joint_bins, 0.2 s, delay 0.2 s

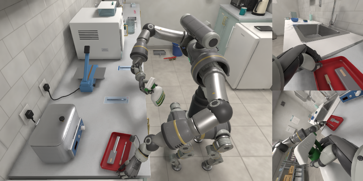R joints 126 5 -124 93 -136 -38 -21, 460 227 181, -83 56 2, 51 78 -36, 37, tips 9 10 106, 18 66 106, 3 53 106, -12 41 94, -19 39 86. L joints -32 104 16 85 -152 29 -25, 633 621 18, 68 -13 -72, -19 -98 0, 0, tips 13 -33 104, 20 -44 104, 6 -44 105, -9 -36 47, -18 -35 43. Torso joints 202. Camera 555 977 803, 0 -76 -65, -100 0 0

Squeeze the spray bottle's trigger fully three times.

128 128 128 128 128 128 128 69 128 128 128 128 127 128 128 126 128 128 128 128 128 128 128 128 128 128 128 128 128 128 0 128 128 128 128 128 128 128 128 128 128 128 128 128 128 128 128
